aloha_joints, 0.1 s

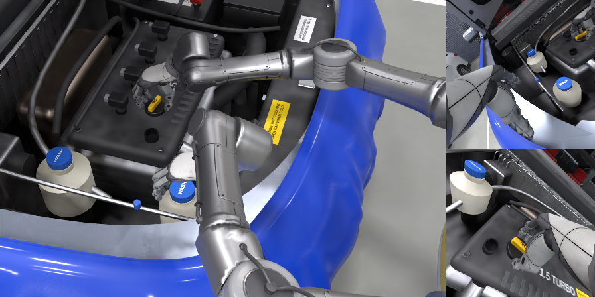R joints 65 43 -58 56 59 -53 30, 875 -348 891, -1 1 -100, 100 0 -1, 49, tips 14 20 134, 26 86 135, 6 86 135, -11 80 131. L joints 102 45 -83 95 -108 74 -104, 643 24 1065, 0 0 -100, -100 0 0, 104, tips 9 10 133, 25 -112 135, 6 -113 135, -11 -113 131. Torso joints 692. Camera 399 683 2029, 17 -63 -76, -96 -28 1
[1.783, 0.792, -1.443, 1.662, -1.881, 1.298, -1.818, 1.00, 0.009, 0.010, 0.133, 0.025, -0.112, 0.135, 0.006, -0.113, 0.135, -0.011, -0.113, 0.131, 1.140, 0.744, -1.007, 0.975, 1.027, -0.931, 0.517, 0.48, 0.014, 0.020, 0.134, 0.026, 0.086, 0.135, 0.006, 0.086, 0.135, -0.011, 0.080, 0.131, 0.692]

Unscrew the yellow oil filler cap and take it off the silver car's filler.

[1.783, 0.792, -1.443, 1.662, -1.881, 1.298, -1.818, 1.00, 0.009, 0.010, 0.133, 0.025, -0.112, 0.135, 0.006, -0.113, 0.135, -0.011, -0.113, 0.131, 1.123, 0.720, -1.016, 0.899, 0.938, -0.919, 0.645, 0.33, 0.016, 0.054, 0.124, 0.024, 0.064, 0.131, 0.006, 0.073, 0.132, -0.011, 0.079, 0.131, 0.692]
